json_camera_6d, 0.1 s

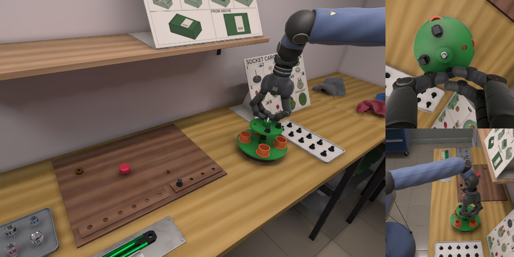R 282 -40 909, -11 82 56, -86 -36 36, 0, tips 0 -13 159, 15 14 161, -15 0 156. Base. Camera 574, 6 -83 -55
{"arm": {"position": [0.282, -0.040, 0.909], "rotation": [-0.495, 0.440, -0.749, -0.862, -0.359, 0.359], "gripper": 0.000, "thumb": [0.000, -0.013, 0.159], "index": [0.015, 0.014, 0.161], "middle": [-0.015, 0.000, 0.156]}, "base": [0.000, 0.000, 0.000]}

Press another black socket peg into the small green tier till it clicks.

{"arm": {"position": [0.282, -0.042, 0.909], "rotation": [-0.497, 0.443, -0.746, -0.861, -0.359, 0.360], "gripper": 0.001, "thumb": [0.000, -0.016, 0.159], "index": [0.015, 0.016, 0.161], "middle": [-0.015, 0.002, 0.156]}, "base": [0.000, 0.000, 0.000]}
